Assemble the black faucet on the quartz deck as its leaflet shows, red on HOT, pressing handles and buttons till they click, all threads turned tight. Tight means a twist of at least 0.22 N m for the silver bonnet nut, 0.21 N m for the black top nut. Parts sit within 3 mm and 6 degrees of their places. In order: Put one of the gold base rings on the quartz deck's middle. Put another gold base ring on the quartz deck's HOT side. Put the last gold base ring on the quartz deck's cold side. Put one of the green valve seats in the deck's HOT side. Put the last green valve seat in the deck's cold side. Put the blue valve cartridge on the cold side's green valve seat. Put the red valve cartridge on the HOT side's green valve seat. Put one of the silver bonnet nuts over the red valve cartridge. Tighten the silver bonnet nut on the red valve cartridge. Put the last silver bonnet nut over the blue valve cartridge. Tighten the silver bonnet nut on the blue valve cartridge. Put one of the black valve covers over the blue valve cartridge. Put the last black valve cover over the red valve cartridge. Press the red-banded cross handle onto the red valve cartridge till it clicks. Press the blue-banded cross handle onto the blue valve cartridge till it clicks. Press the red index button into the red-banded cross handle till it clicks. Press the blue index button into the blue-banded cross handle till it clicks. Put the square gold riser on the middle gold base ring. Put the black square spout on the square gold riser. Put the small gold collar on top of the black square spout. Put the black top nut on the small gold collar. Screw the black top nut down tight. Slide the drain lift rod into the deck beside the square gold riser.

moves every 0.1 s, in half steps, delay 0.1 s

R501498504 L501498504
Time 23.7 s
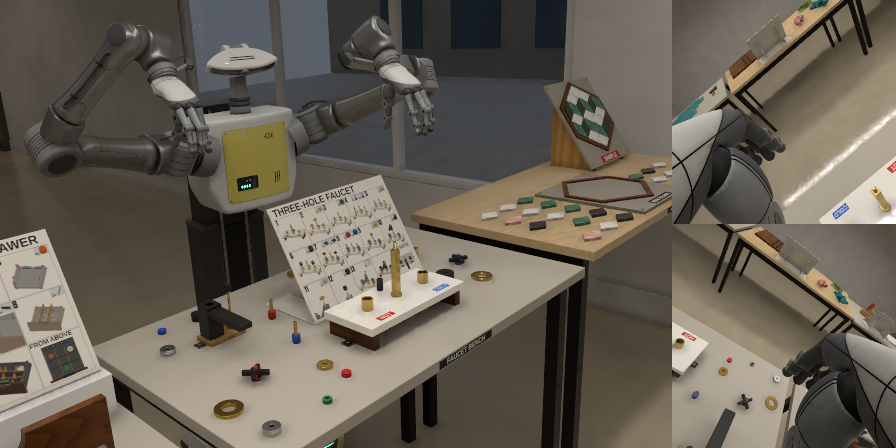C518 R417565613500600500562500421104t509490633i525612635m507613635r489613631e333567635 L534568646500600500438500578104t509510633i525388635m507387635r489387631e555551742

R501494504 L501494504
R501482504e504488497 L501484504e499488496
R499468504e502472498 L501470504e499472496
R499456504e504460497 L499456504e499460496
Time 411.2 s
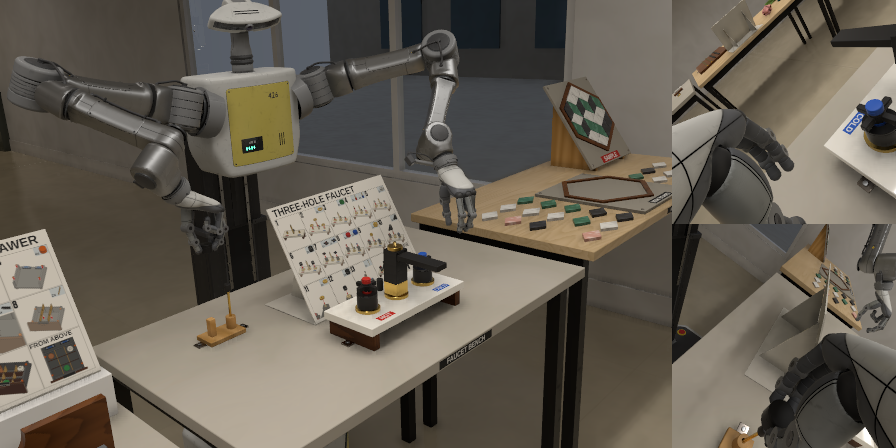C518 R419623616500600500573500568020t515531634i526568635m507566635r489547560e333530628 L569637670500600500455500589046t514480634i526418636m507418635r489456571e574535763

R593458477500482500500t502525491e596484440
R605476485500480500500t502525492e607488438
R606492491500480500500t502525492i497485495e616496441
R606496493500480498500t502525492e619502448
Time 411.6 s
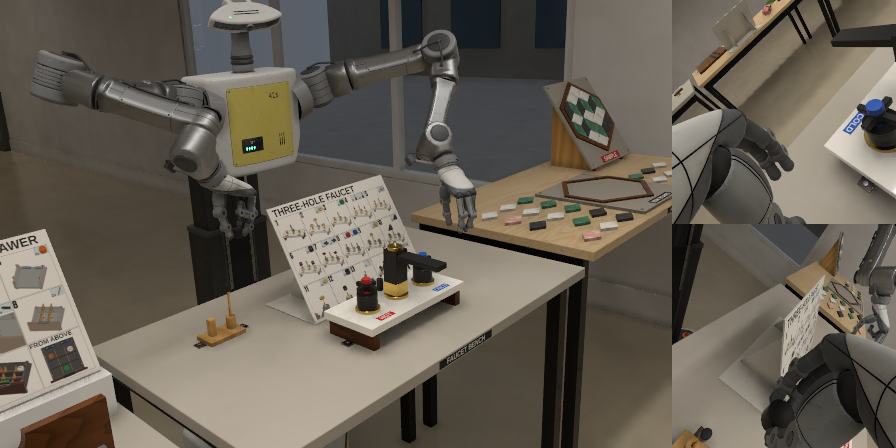C518 R440615610499600501563500578020t515531634i526568635m507566635r489547560e350527617 L569637669500600500455500589046t514480634i526418636m507418635r489456571e574535763

R607498495500480498500t502525491m499488495e619506456
R607498495498480498500t502525491e620512464
R606498493498480498500t502526491e621516472
R606498493500480498500t501525491e622520480
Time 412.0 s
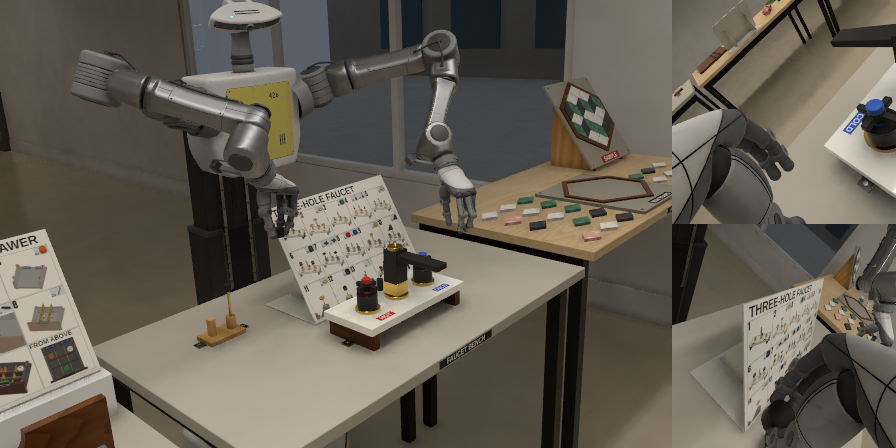C518 R463615608499600501550500587020t515531633i526568635m506566635r489547560e375528607 L569637670500600500455500589046t514480634i526418636m507418635r489456571e574535764

R606498493500480498500t501525492
R607498495498478498500t501525491
R605500497498480500500t501525491
R604500503498480500500t501525491e626532514
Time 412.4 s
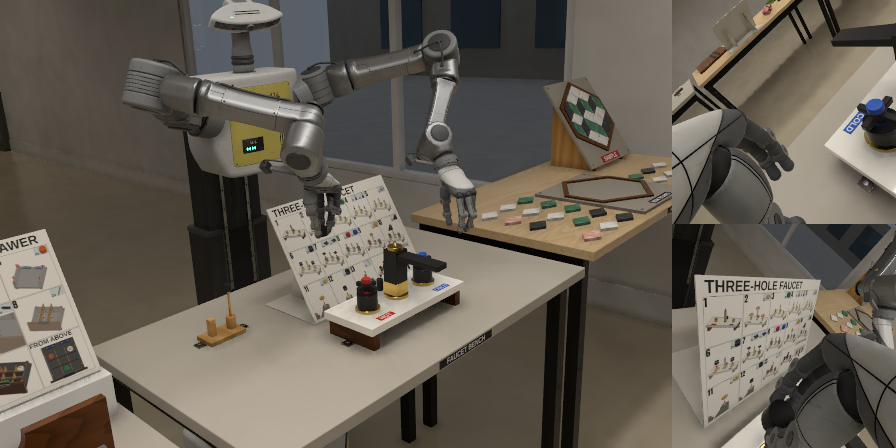C518 R487615606499600501535499594020t515531634i526568635m506566635r489547560e401533604 L569637670500600500455500589046t514480634i526418636m507418635r489456571e574535764

R602504516498480498500t501525491e625532522
R599508533498482498500t501525491e614544526
R589514548498484498500t501525491e600548528
R579518560498486498500t501525491
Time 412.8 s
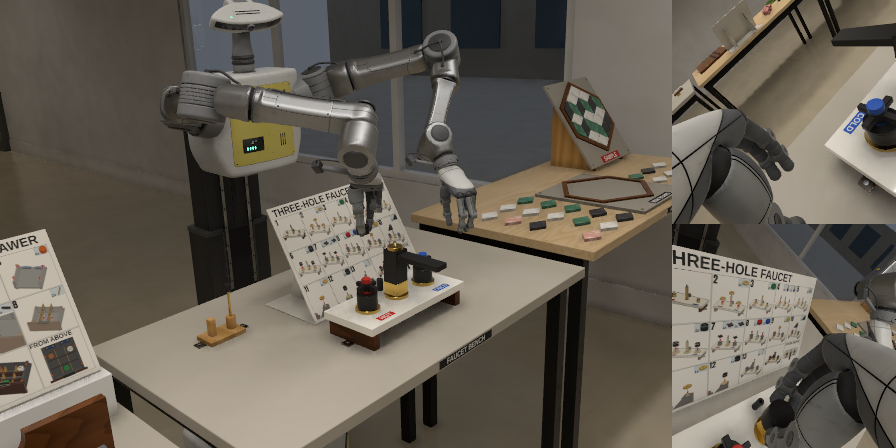C518 R510617610499600501521499598020t515531633i526568636m506566635r489547560e426540608 L569637670500600500455500589046t514480634i526418636m507418635r489456571e574535764

R569518566500488498500t500525491m500489495
R554518558500490498500t500525491
R535518541498492498500t500525491e549522526
R518520521t500525491i497484494e533516519
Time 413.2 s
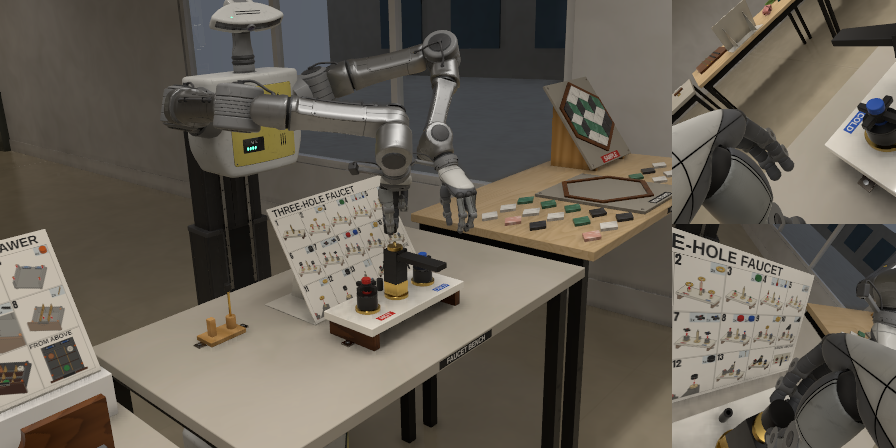C518 R524621623499600501512499599020t515531633i526568636m506566635r489547560e443547615 L569637670500600500455500589046t514480634i526418636m507418635r489456571e574535764

R504522510t500525491e520518509
R496518503t500525491e511518504
Rt500525491
R496500501t500525491
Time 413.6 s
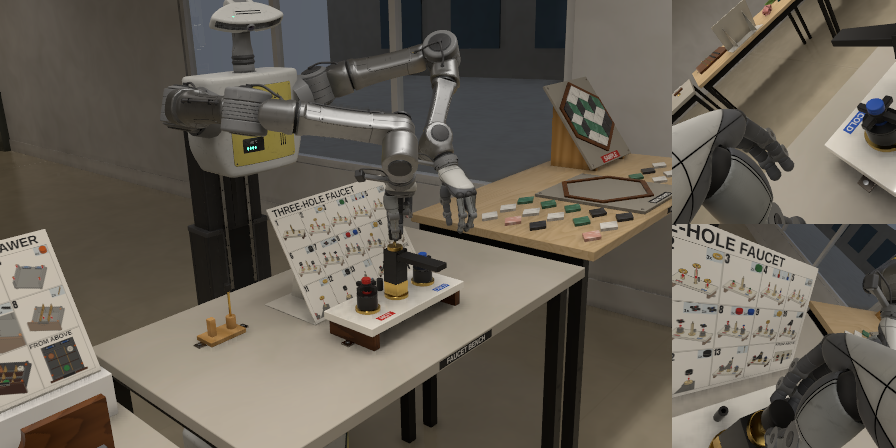C518 R526626625499600500511500599020t515531633i525568635m506566635r489547560e446550617 L569637670500600500455500589046t514480634i526418636m507418635r489456571e574535764

Rt500525491
Rt500525491
Rt500525491
Rt499525491
R494496499t499525491
Rt499525491
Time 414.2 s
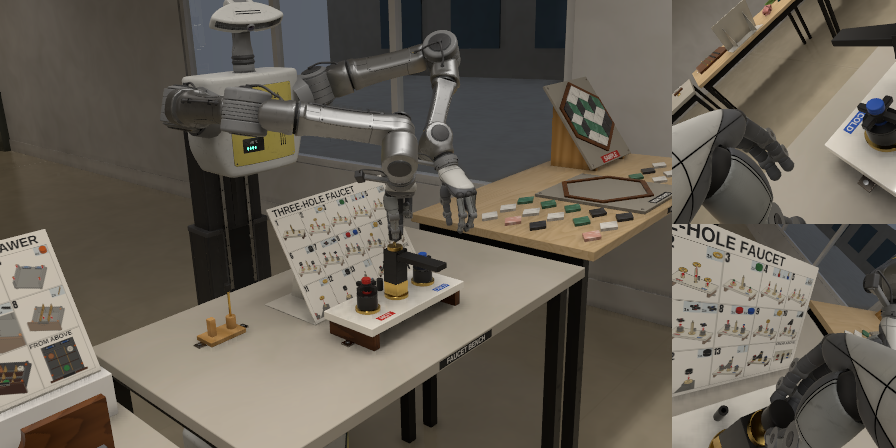C518 R526626625500600500511500599020t515531633i525568635m506566635r489547560e446550616 L569637670499600500455500589046t514480634i526418636m507418635r489456571e574535764

Rt499525491
Rt499525491
R496498501t499525491
Rt499525491
R496500501t499525491
R496502499t499525491
R496502499t498525491
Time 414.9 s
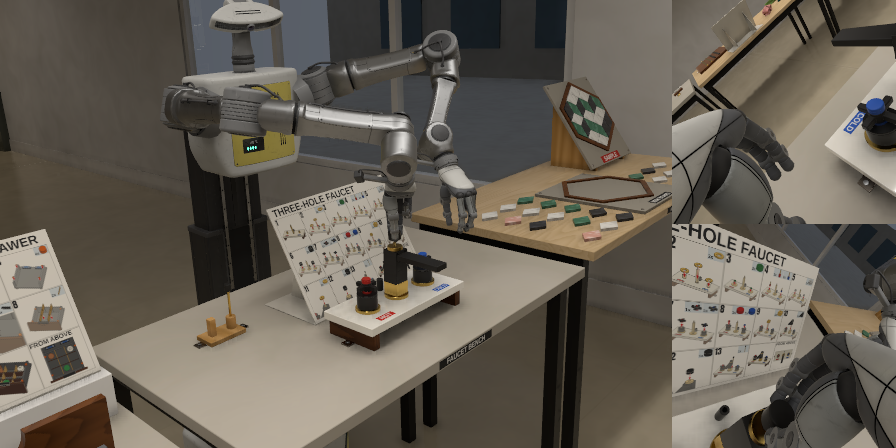C518 R526626624500600500511500599020t515531633i525568635m506566635r489547560e446550616 L569637670499600500455500589046t514480634i526418636m507418635r489456571e574535764

Rt498525491
R496502501t498525491
R496504503t498525491
R496506503t498525491
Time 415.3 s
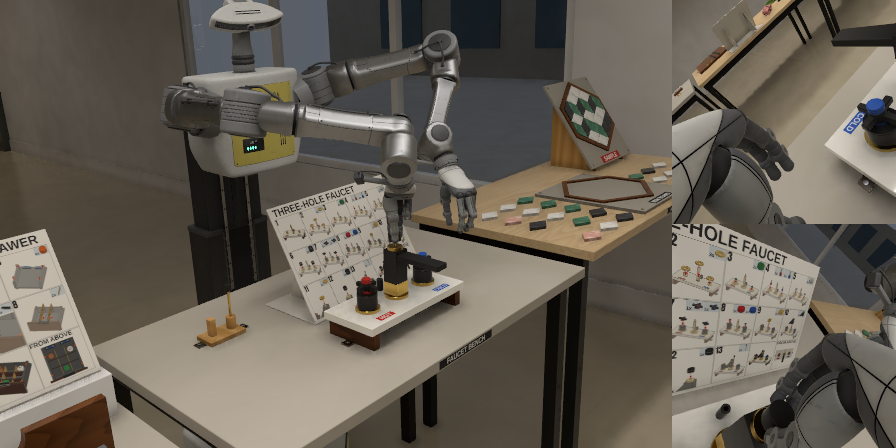C518 R526627624500600500511500599020t515531633i525568635m506566635r489547560e446550616 L569637670500600500455500589046t514480634i526418636m507418635r489456571e574535764

R496506501t498525491
Rt498525491
Rt498525491
Rt498526491i498485495m500490496
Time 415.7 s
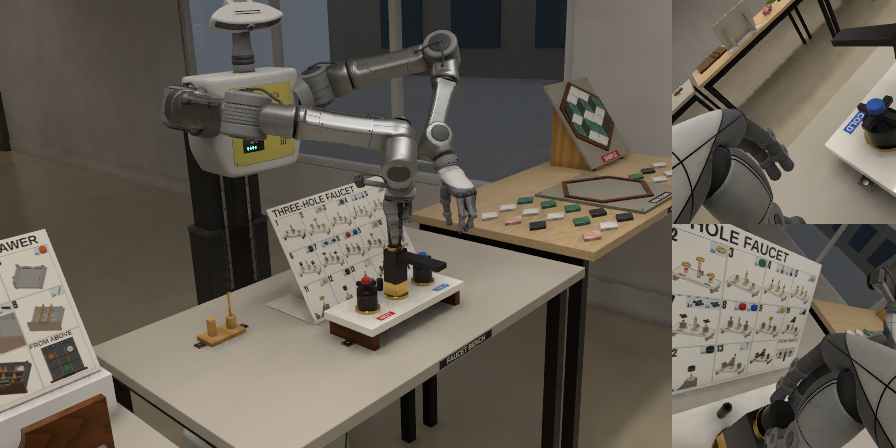C518 R526628624500600500511500599020t515530634i525567635m506566635r489547560e446552616 L569637670499600500455500589046t514480634i526418636m507418635r489456571e574535764

Rt498526491
Rt498526491
R496498501t497526491
R494500501t497526491
Rt497526491
R496500501t497526491
Rt497526491
Rt497526491
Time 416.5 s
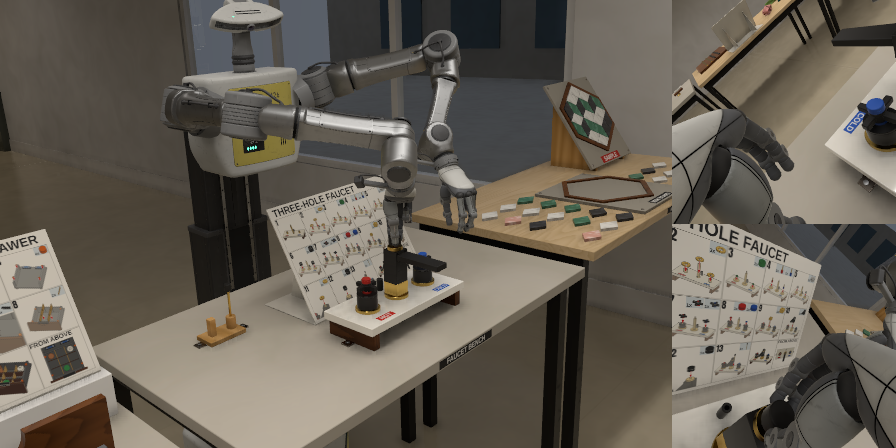C518 R526629624500600500511500599020t515530634i526567635m506566635r489547560e446552616 L569637670499600500455500589046t514480634i526418636m507418635r489456571e574535764

R496500501500506500500t498530489i497483494m500488495
R496500499500538500500t499537484i497480492m500485493e473484486
R496500499498570500500t500538483i497479491m499484492
R496500499498586498500t500540483i496477491m499482492
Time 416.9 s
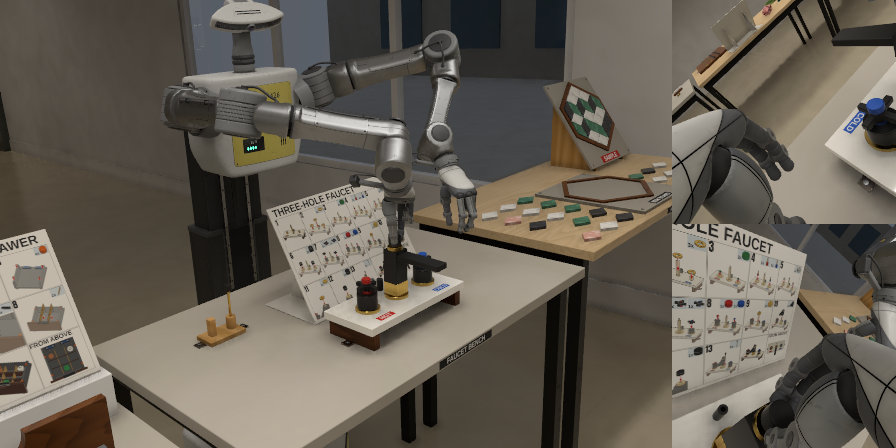C518 R526629624499600501530500595019t515531633i526567635m507566635r489547560e443550615 L569637670499600500455500589046t514480634i526418636m507418635r489456571e574535764

R496500499500590498500t500540483e453434485
R496500501500592498500t500539482
R496502503498592500500t500540482
R497502505500590500500t500540482
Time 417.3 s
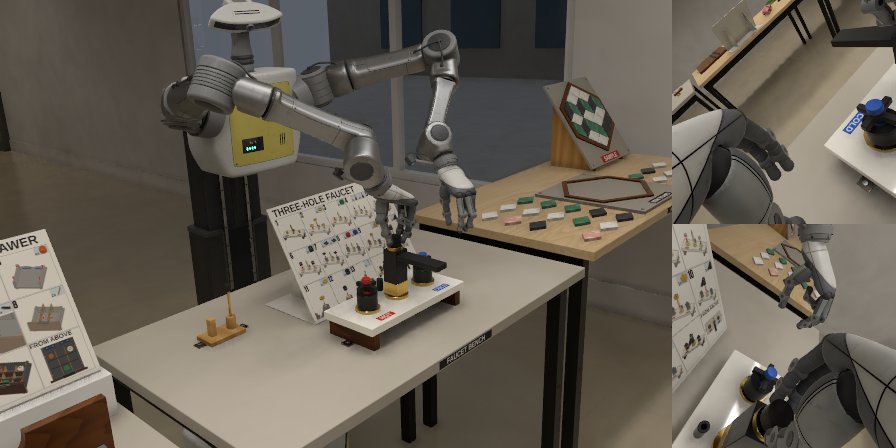C518 R526629624500600500583500555019t515531634i526567635m507565635r489547560e433534612 L569637670500600500455500589046t514480634i526418636m507418635r489456571e574535764

R497502505500584500500t500540482
R494500501498552500500t500540482m499484492
R496498501496518501500t505541482i497479492m498481490
R496500501498504502500t505540482
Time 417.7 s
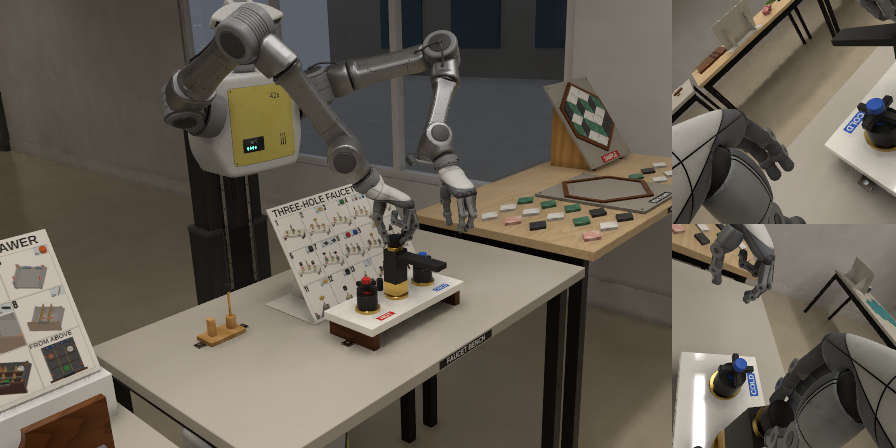C518 R526629624501600501599499511019t515530634i526566635m507565635r489547560e448510631 L569637670499600500455500589046t514480634i526418636m507418635r489456571e574535764

Rt505541482
R496500501t505540482i494478491m502484491
Rt503530488i494482493m502490494
Rt501510498i498493498m501497499
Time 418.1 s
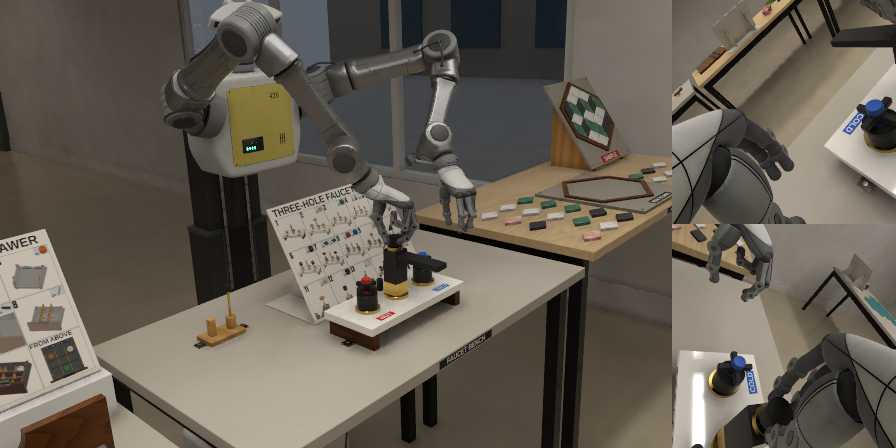C518 R526629623500600501600500510015t516533633i527568636m504560633r489547560e449509633 L569637669500600500455500589046t514480634i526418636m507418635r489456571e574535764

Rt500499500i501499499m499501500
Rt500499500i501499500
Rt500499500i501500500m499502500
hold
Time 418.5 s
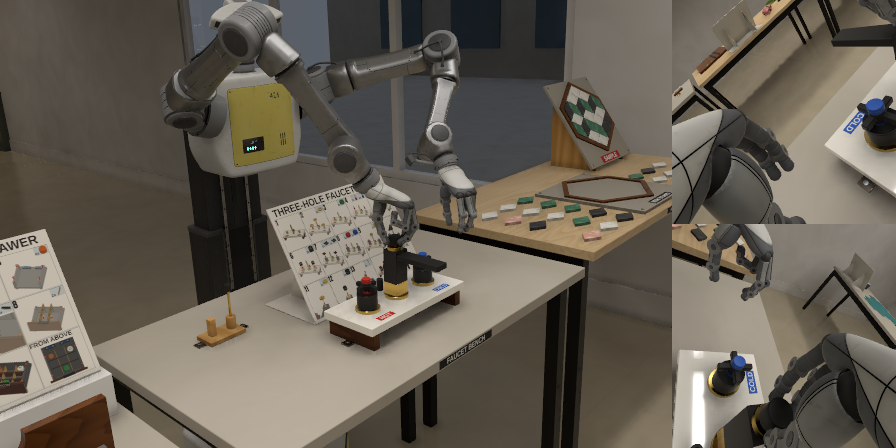C518 R526629623500600500600500510019t515530634i528569636m503561633r489547560e449509633 L569637670500600500455500589046t514480634i526418636m507418635r489456571e574535764

R497498505t500498499i501502499m499504500
Rt499495499i500507499m500511501r500499503
Rt499492499i498509499m502516501r500499506
Rt499495501i498506500m503514502r500499506
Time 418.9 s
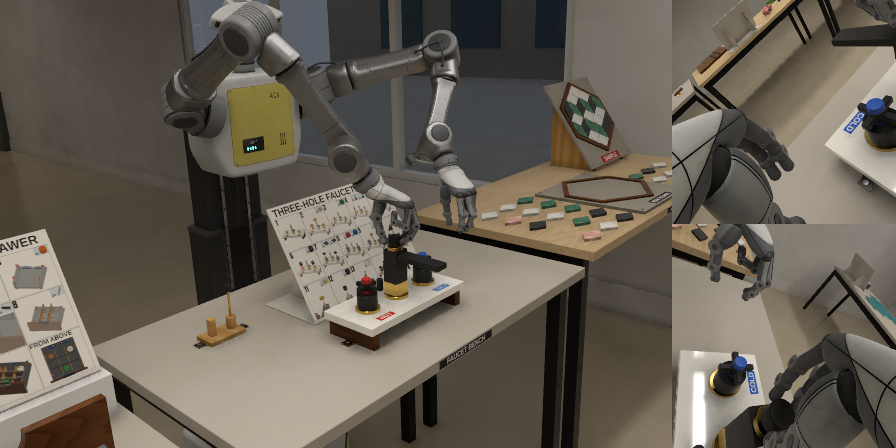C518 R526629624499600500600500510029t515526633i529573635m502569634r489546562e450509634 L569637670500600500455500589046t514480634i526418636m507418635r489456571e574535764

Rt500499501i498502500m503506501r500499506
Rt500502501m502500501r500498505
R496498501500494500500i499500500m502498500r500498504
R499500506502462500500m501499500
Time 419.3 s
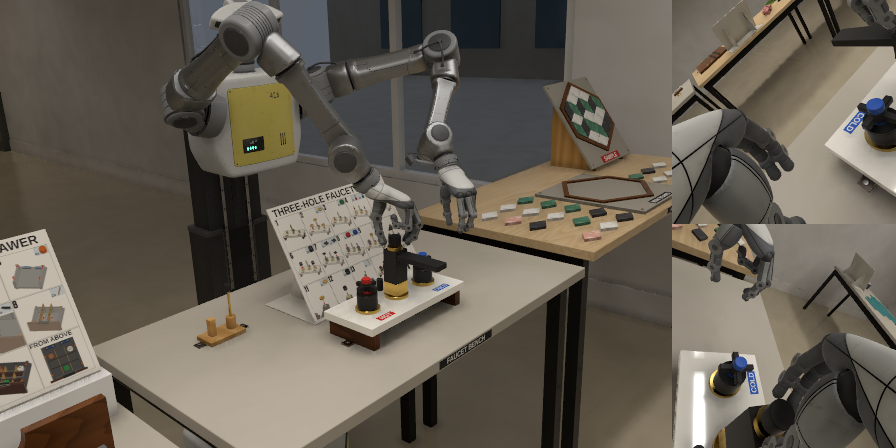C518 R526629624499600500599501510038t514524634i526577635m506578635r489544570e450509634 L569637670499600500455500589046t514480634i526418636m507418635r489456571e574535764

R499500506502430500500e397628367
R494498491500414498500
R492494491502404498500e454668427
R493496493502398498500e510640476
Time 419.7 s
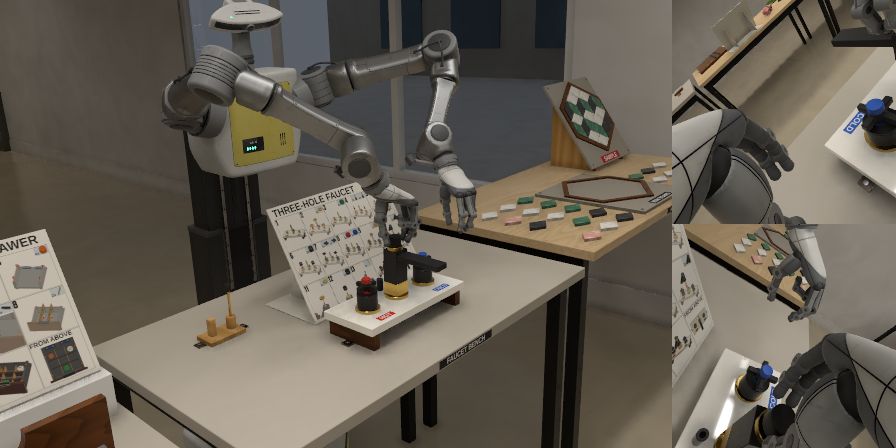C518 R526629624499600499581502559037t514524634i526577635m507577635r489543571e434530613 L569637670500600500455500589046t514480634i526418636m507418635r489456571e574535764

R497496505504394499500e559606515
R497498509502396502500
R497498509502394502500e605556562
R497500507502396502500e616538576
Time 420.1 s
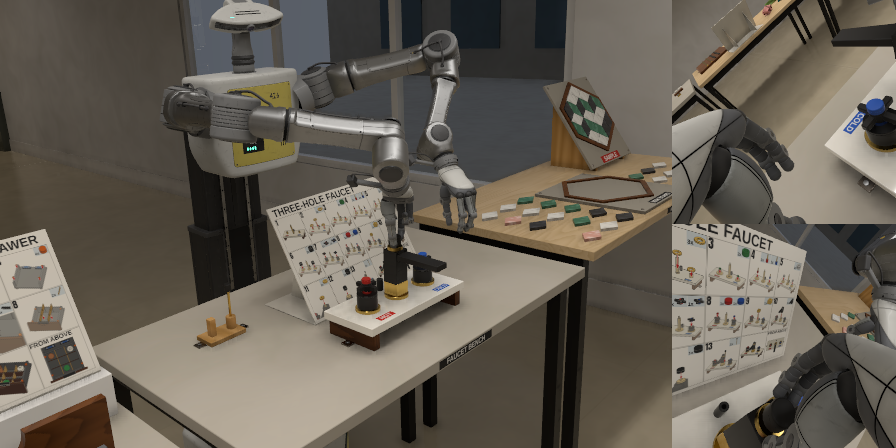C518 R526629624501600499515501599037t514524634i526577635m507577635r489543571e441552613 L569637670500600500455500589046t514480634i526418636m507418635r489456571e574535764

R495500505500396502500
R495498505498396502500e602520593
R495496505498394502500
R495494505498394502500
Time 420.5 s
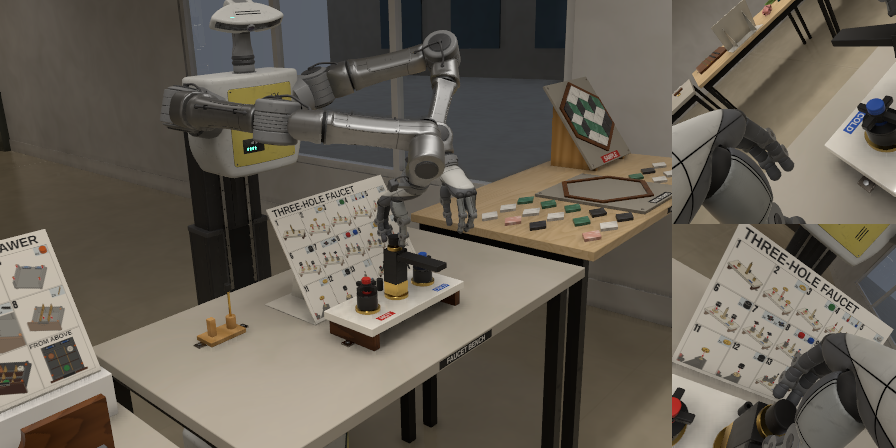C518 R525629624501600501441500581037t514524634i526577635m507577635r489543571e461558628 L569637670500600500455500589046t514480634i526418636m507418635r489456571e574535764

R493498505498396502500e538502548
R492498503498422502500
R494496503498464502500
hold
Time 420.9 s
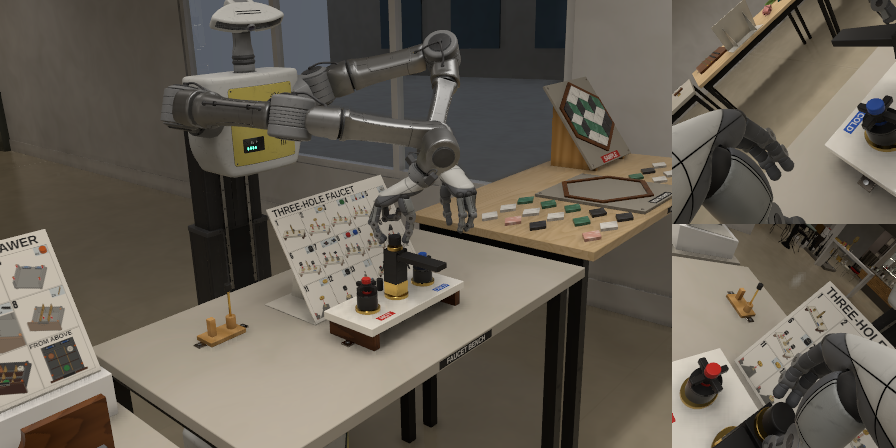C518 R525628624500600501405499530037t514524634i526577635m507577635r489543571e469557636 L569637670499600500455500589046t514480634i526418636m507418635r489456571e574535764

R496500503498500500500
hold
Rt501504500i500497500m500496500
R496496501t501505500i500496500m500495500
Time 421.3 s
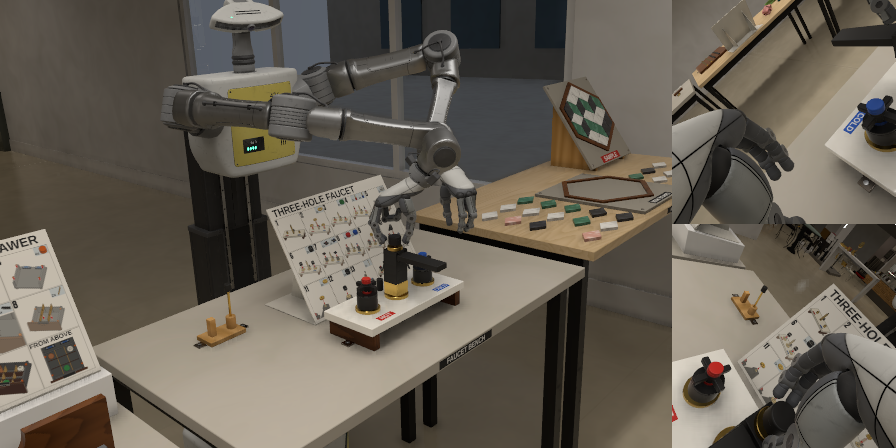C518 R525629624499600500404499529037t514524634i526577635m507577635r489543571e469557637 L569637670499600500455500589046t514480634i526418636m507418635r489456571e574535764

Rt501505500i500496500m500495500
Rt501504500i500496500m500495500
Rt500499500i500496500m500495500
Rt500499500i500496500m500495500
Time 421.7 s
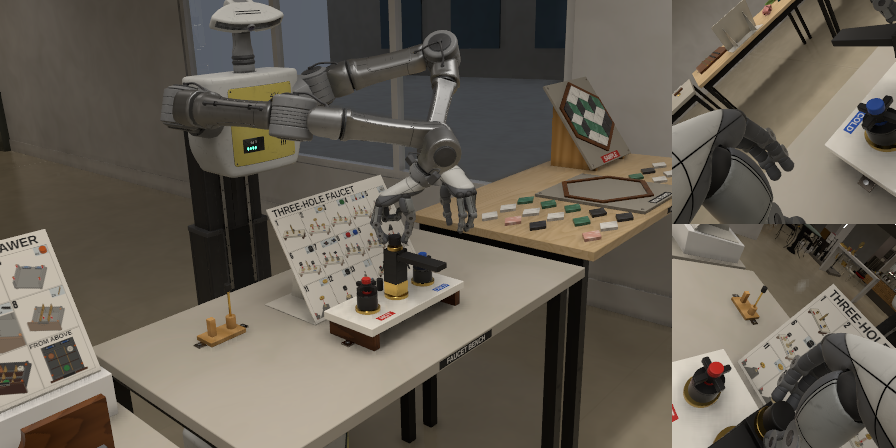C518 R526628624499600500404499529027t515529634i526572635m507571636r489543571e470557637 L569637670499600500455500589046t514480634i526418636m507418635r489456571e574535764

Ri500495500m500500499
Ri500495500m500501499
Ri500495500
Rt501510498i499496499m500495499
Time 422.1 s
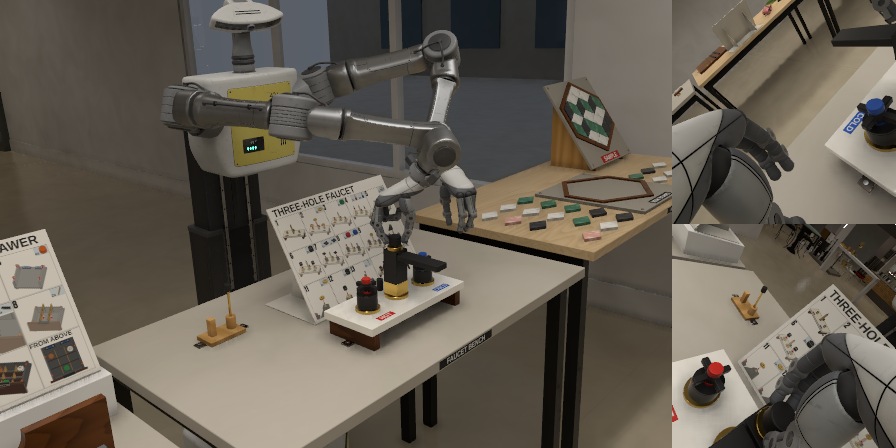C518 R525628624499600500404499529026t515527634i526568636m507571635r489543571e469557637 L569637670500600500455500589046t514480634i526418636m507418635r489456571e574535764

Rt502522493i498491496m500488496r500501497
Rt502520494m500490496r500500497
R496498501500528498500t502522493i498490496m499489496r500500497
R494498503500572498500t502526492i498488496m499487495r500500497
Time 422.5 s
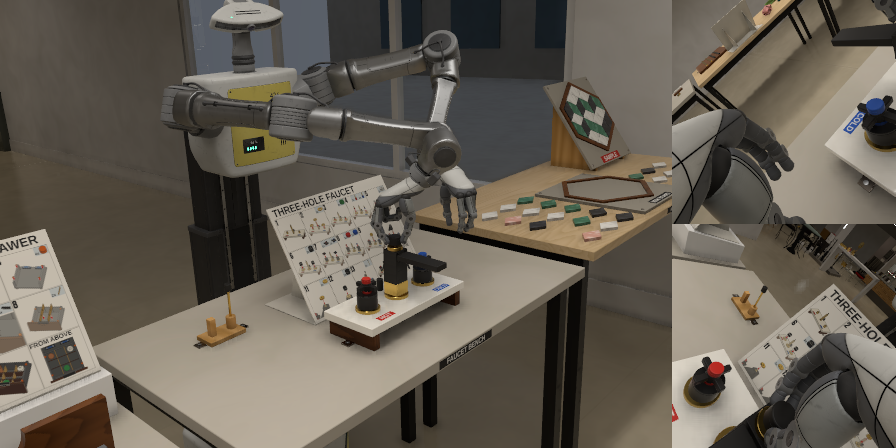C518 R526629624499600500405499531021t515531634i526567635m507569635r489544568e470558637 L569637670499600500455500589046t514480634i526418636m507418635r489456571e574535764

R494498503500600500500t502527490i498486495m499485494r500500497e485510482
R496498503500608500500t503531488i497485494m500484493r500500497
R498498502500608498500t503535485i497483493m500482492r500501497e439490435
R498496502500606498500t504537483i496481492m499481491r500501497
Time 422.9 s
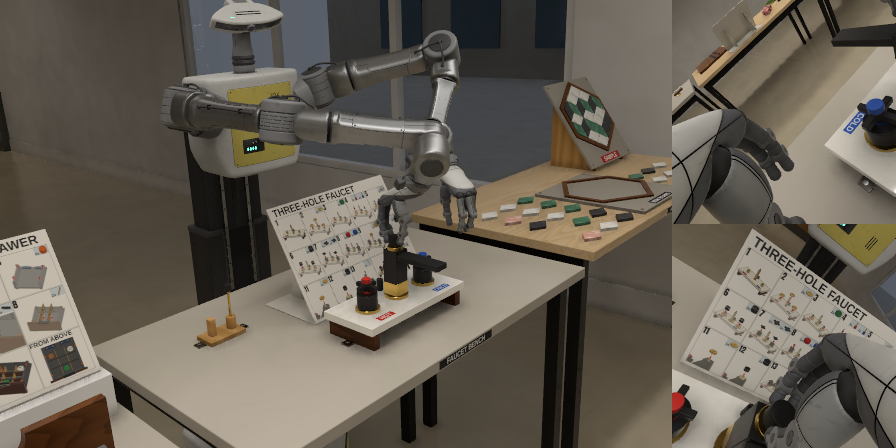C518 R526629624499600499451500587019t516532633i526567635m507568635r489544565e464558631 L569637670500600500455500589046t514480634i526418636m507418635r489456571e574535764

R498496502502608498500t504537483m499481491r500501497e409474426 Le499502492
R498496502501608496500t504537483r500501498
R500496502499608496500t503537483r500501498e410452446
R500496500500608498500t503537483r500501499
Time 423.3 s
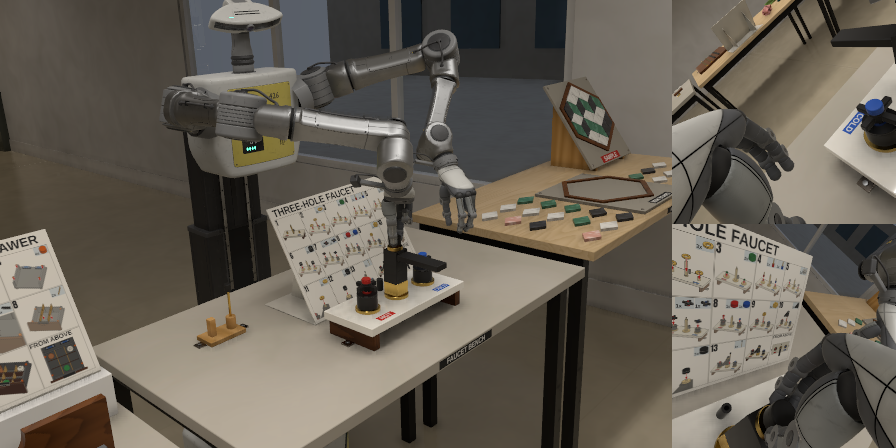C518 R526629624499600500530501595019t516532633i526567635m506568634r489545561e444552615 L569637670500600500455500589046t514480634i526418636m507418635r489456571e574535764

R502496500500604498500t503537483r500501499e449416488
R504498501500600498500t503537483
R505498503498596498500t503537483i496481493
R503500506500592498500t503538483i496482493
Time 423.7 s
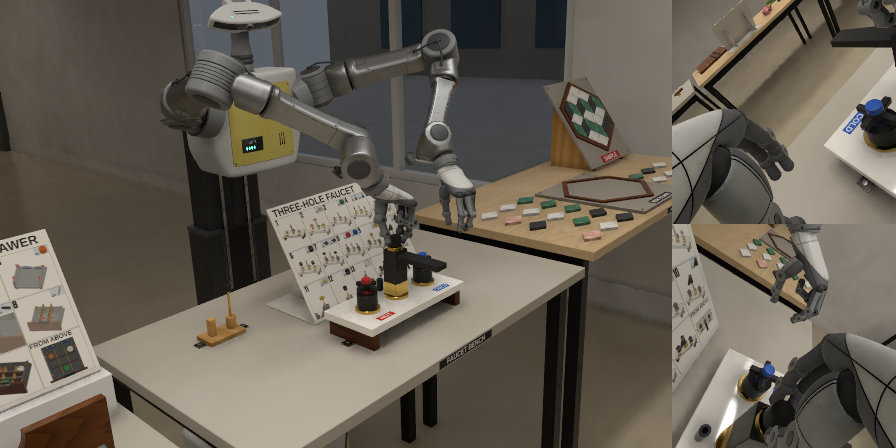C518 R526629624499600501588501547019t515531634i526566634m507567634r489546560e433532612 L569637670500600500455500589046t514480634i526418636m507418635r489456571e574534764

R502498502500584498500t504539483
R500496498496552501500t504539482m499483492
R500496498494518501500t504539482
R499496496t503539482
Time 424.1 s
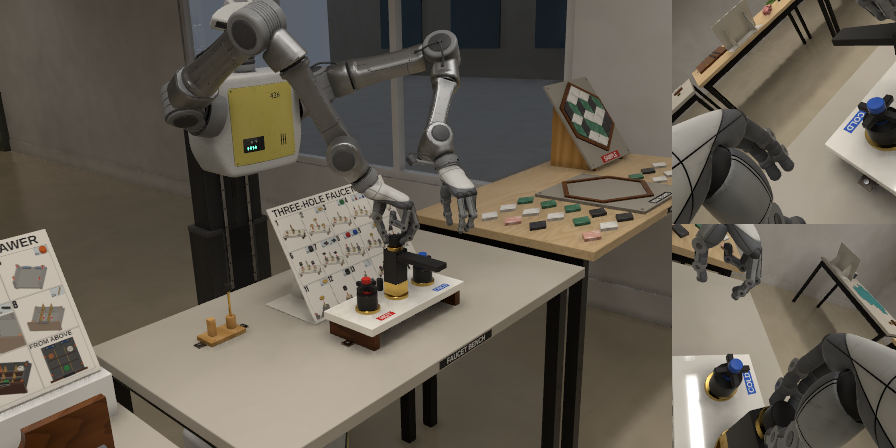C518 R526629624500600501600500499019t515531634i526565634m506567634r489546560e453507638 L570637670499600500455500589046t514480634i526418636m507418635r489456571e574535763

Rt503539482
Rt502530488i498487495m500487494
Rt500510497i499495498m500495498
Rt500499500i499500500m500500499
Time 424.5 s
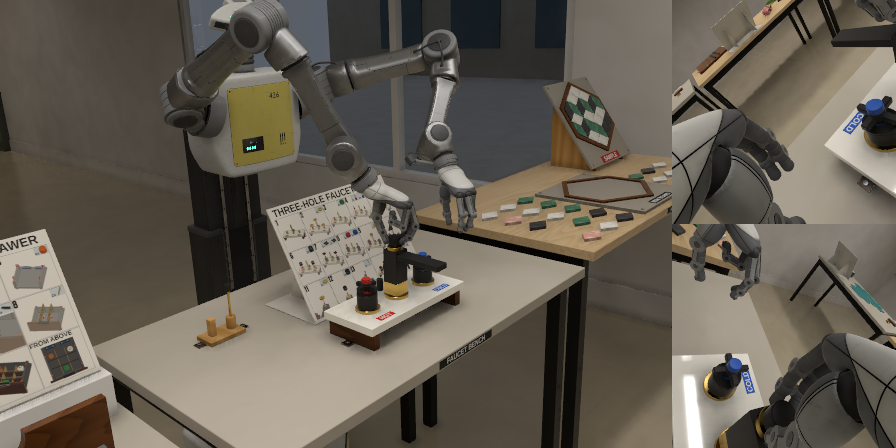C518 R526629624500600501600500499019t515531633i526566635m505567634r489546560e455506641 L569637670500600500455500589046t514480634i526418636m507418635r489456571e574534763

Ri499500500m500501500
Rt500500499i500501500m500501500
Rt500501499m500502500
Rt500499499i500502499m500503500
